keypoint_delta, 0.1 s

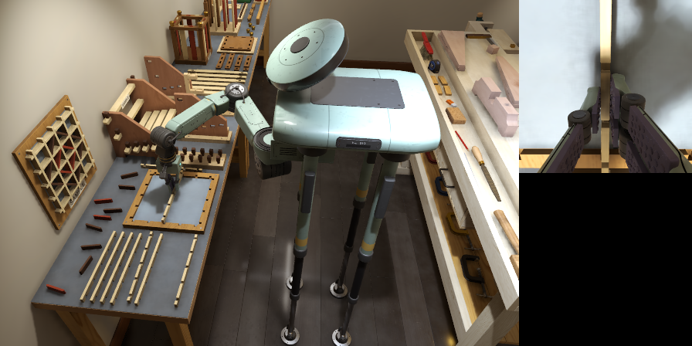R -351 1081 1098, 0 100 0, -99 0 12, 8. Base. Camera 1133, -1 68 74, 100 1 0

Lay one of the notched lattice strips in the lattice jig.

R502503500493501501508501499 B500500500
